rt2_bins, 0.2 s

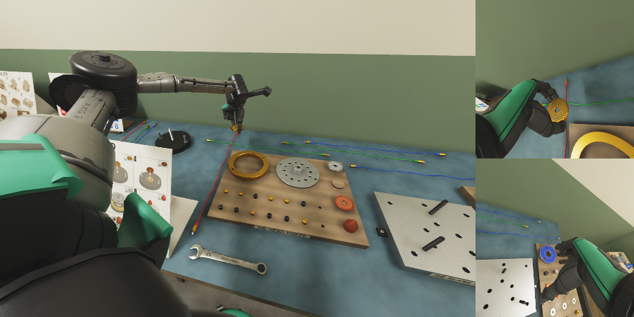R 662 -299 300, 1 0 -100, 99 -17 1, 96, tips 15 -12 123, 21 106 124, 4 106 125, -13 107 122, -28 104 102. L 592 465 134, 0 0 -100, -62 -78 0, 49, tips 15 -14 124, 24 -77 125, 6 -77 125, -10 -42 56, -22 -42 51. Base. Head 38 39. Camera 88 53 517, 58 48 -65, 62 -79 -3

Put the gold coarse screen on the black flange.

0 128 128 128 128 128 128 0 128 128 128 128 128 128 128 128 128 128 128 128 128 128 128 113 171 129 129 129 138 166 128 128 128 128 128 128 128 128 128 128 128 128 128 128 128 128 128 128 128 128
